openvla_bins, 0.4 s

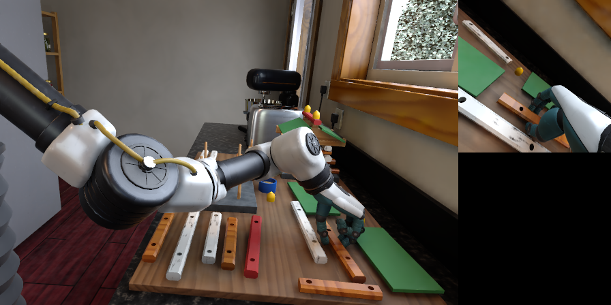R 221 180 632, -4 96 28, 100 2 5, 22, tips 15 27 125, 24 64 126, 7 64 126, -10 40 66, -21 39 60. Base. Camera 366, 6 -96 -28

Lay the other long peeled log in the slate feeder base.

128 127 128 128 128 128 11 130 146 122 127 120 126 127 119 124 128 127 126 128 128 125 128 128 128
